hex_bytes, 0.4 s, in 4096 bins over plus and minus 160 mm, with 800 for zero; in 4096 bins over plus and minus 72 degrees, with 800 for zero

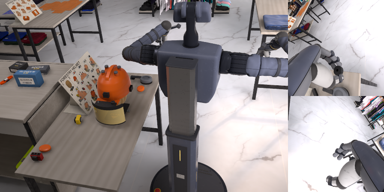R 659 899 1538, 0 100 0, -31 0 95, 51, tips 15 14 124, 23 80 126, 6 79 125, -10 40 66, -22 39 59. L 59 898 1872, -2 100 1, 32 2 -95, 17, tips 16 -28 125, 25 -60 125, 7 -61 125, -10 -43 56, -22 -42 51. Base. Camera 1163, -5 58 81, 100 9 0

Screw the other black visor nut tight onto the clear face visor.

800800800800800800780800800800800800800800800800800800800800800800800800800800800800F81800800800800800800800800800800800800800800800809800833
